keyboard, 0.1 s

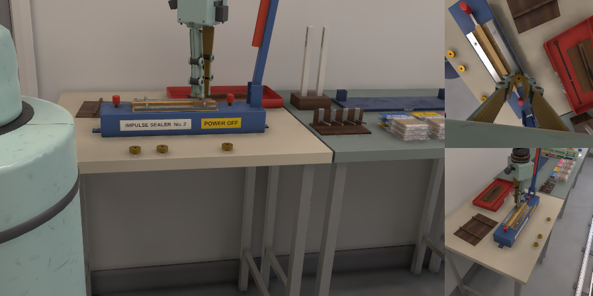R -42 307 1229, 0 100 0, 40 0 92, 23. Base. Camera 408, 2 36 93, 100 -4 0

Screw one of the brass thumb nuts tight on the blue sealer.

> e9 x11
